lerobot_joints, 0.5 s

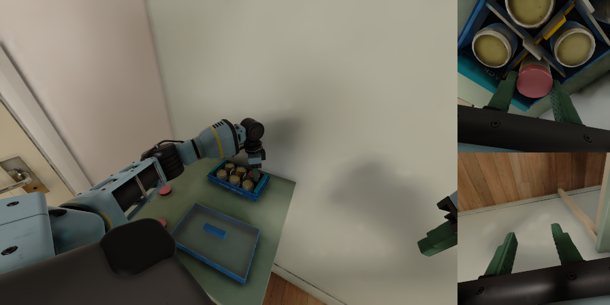R joints 125 33 -76 103 95 -102 57, 496 -128 543, 14 4 -99, -24 97 0, 50. L joints 100 39 -64 71 76 -92 -24, 634 307 377, 10 -12 -99, 77 63 0, 47. Torso joints 406. Base. Head 41 32. Camera 181 59 802, 64 56 -53, 66 -75 0
{"right_j1.pos": 125.5, "right_j2.pos": 32.8, "right_j3.pos": -76.3, "right_j4.pos": 103.4, "right_j5.pos": 94.7, "right_j6.pos": -101.6, "right_j7.pos": 57.4, "right_grip.pos": 45, "left_j1.pos": 99.8, "left_j2.pos": 39.4, "left_j3.pos": -63.6, "left_j4.pos": 70.5, "left_j5.pos": 75.9, "left_j6.pos": -91.9, "left_j7.pos": -23.7, "left_grip.pos": 42, "t1.pos": 405.5, "forward.pos": 0.0, "left.pos": 0.0, "turn_left.pos": 0.0, "pan.pos": 41.3, "tilt.pos": 32.1}

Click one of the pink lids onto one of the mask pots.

{"right_j1.pos": 125.4, "right_j2.pos": 32.8, "right_j3.pos": -76.3, "right_j4.pos": 103.5, "right_j5.pos": 94.7, "right_j6.pos": -101.6, "right_j7.pos": 57.4, "right_grip.pos": 45, "left_j1.pos": 100.3, "left_j2.pos": 39.4, "left_j3.pos": -63.3, "left_j4.pos": 70.7, "left_j5.pos": 76.2, "left_j6.pos": -92.7, "left_j7.pos": -23.5, "left_grip.pos": 56, "t1.pos": 405.4, "forward.pos": 0.1, "left.pos": 0.0, "turn_left.pos": 0.0, "pan.pos": 41.3, "tilt.pos": 32.1}
